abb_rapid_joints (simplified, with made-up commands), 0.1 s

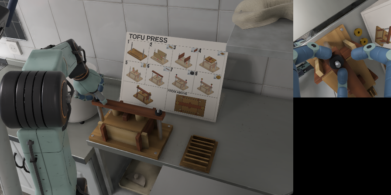R joints -47 -19 123 -25 49 100, 296 216 149, 36 12 -92, 70 -69 19, 36, tips 0 -27 133, 21 12 132, -23 14 132. Torso joints 123. Base. Camera -167 -479 774, 56 54 -63, 64 -76 -9
MoveAbsJ [-46.5,-19.1,123.4,-24.8,49.3,100.1], v10, fine, tool0;
g_MoveTo 36.3;
Set_thumb [0.0,-26.6,132.6];
Set_index [21.0,12.4,132.1];
Set_middle [-23.5,14.4,131.7];
Set_torso [122.9];
Set_base [0.0,0.0,0.0];

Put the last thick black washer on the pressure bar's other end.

MoveAbsJ [-46.8,-19.4,122.6,-24.5,50.5,99.7], v40, fine, tool0;
g_MoveTo 38.6;
Set_thumb [0.0,-26.1,132.6];
Set_index [22.2,13.0,132.6];
Set_middle [-26.2,14.7,132.9];
Set_base [-0.1,0.2,0.0];
